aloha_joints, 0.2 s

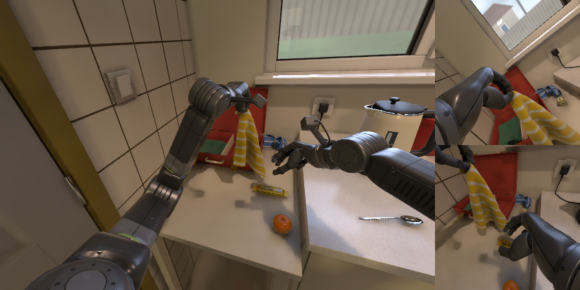R joints 98 -2 -86 65 90 -40 55, 535 256 997, -29 59 -75, 89 45 1, 36, tips 15 21 124, 24 72 125, 6 72 125, -10 40 67, -22 39 59. L joints 60 43 -7 114 19 -91 27, 567 406 1141, 58 21 -79, -74 -27 -61, 0, tips 17 -43 122, 23 -56 125, 6 -56 124, -10 -43 56, -22 -42 51. Torso joints 226. Base. Head 44 26. Camera 114 67 1338, 60 63 -50, 69 -72 -7
[1.040, 0.757, -0.124, 1.993, 0.331, -1.586, 0.478, 0.00, 0.017, -0.043, 0.122, 0.023, -0.056, 0.125, 0.006, -0.056, 0.124, -0.010, -0.043, 0.056, -0.022, -0.042, 0.051, 1.705, -0.041, -1.505, 1.132, 1.578, -0.703, 0.954, 0.37, 0.015, 0.021, 0.124, 0.024, 0.072, 0.125, 0.006, 0.072, 0.125, -0.010, 0.040, 0.067, -0.022, 0.039, 0.059, 0.226, 0.000, 0.000, 0.000, 0.771, 0.451]

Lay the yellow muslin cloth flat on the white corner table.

[1.034, 0.757, -0.123, 1.994, 0.330, -1.583, 0.479, 0.00, 0.017, -0.053, 0.118, 0.023, -0.051, 0.123, 0.005, -0.051, 0.121, -0.010, -0.043, 0.056, -0.022, -0.042, 0.051, 1.684, -0.050, -1.556, 1.160, 1.460, -0.581, 1.175, 0.37, 0.015, 0.021, 0.124, 0.024, 0.072, 0.125, 0.006, 0.073, 0.125, -0.010, 0.040, 0.067, -0.021, 0.039, 0.060, 0.228, 0.000, 0.000, 0.000, 0.768, 0.451]
